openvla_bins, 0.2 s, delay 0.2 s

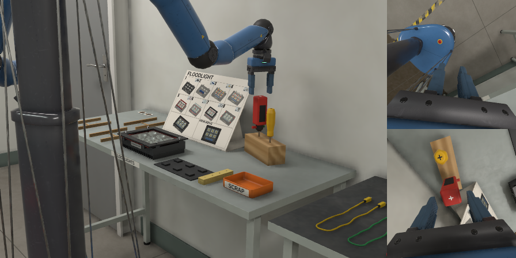R 250 -143 1751, 0 97 26, -96 7 -26, 62. L -514 19 1650, 0 97 25, 10 -25 96, 28. Base. Camera 557, 0 -97 -26

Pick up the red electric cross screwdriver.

129 145 135 126 116 125 167 128 128 128 128 128 128 77 128 128 128
